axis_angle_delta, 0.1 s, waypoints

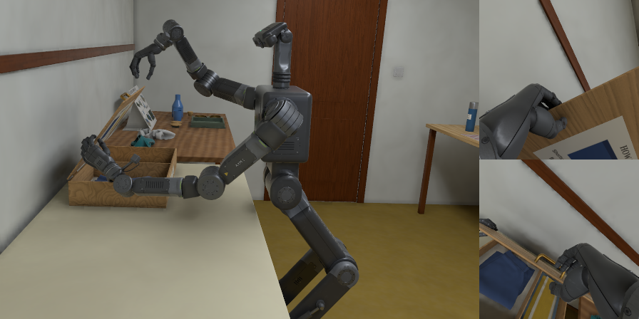R 529 -269 1285, 8 0 -100, 100 0 8, 30, tips 15 24 124, 21 69 125, 4 69 125, -13 70 122, -28 72 109. L 660 -4 1068, 26 -89 37, -78 -42 -46, 9, tips 16 -35 123, 21 -58 124, 4 -61 124, -13 -59 122, -27 -64 109. Base. Camera 274 1748 1447, -8 -97 -24, -100 7 5

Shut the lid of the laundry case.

right position: 3.5 -0.1 -0.7; rotation: -0.01 1.00 -0.06 3.8; gripper: 3.0; thumb: 0.0 0.0 0.1; index: 0.0 -0.1 0.0; middle: 0.0 0.0 0.0; little: 0.0 0.0 0.0
left position: 0.1 0.0 0.1; rotation: -0.12 0.99 -0.01 0.7; gripper: 0.0; thumb: 0.0 -0.5 -0.1; index: 0.0 0.0 0.0; middle: 0.0 0.0 0.0; ring: 0.0 0.1 0.0; little: -0.1 0.1 0.0
base: 0.0 -0.1 0.0
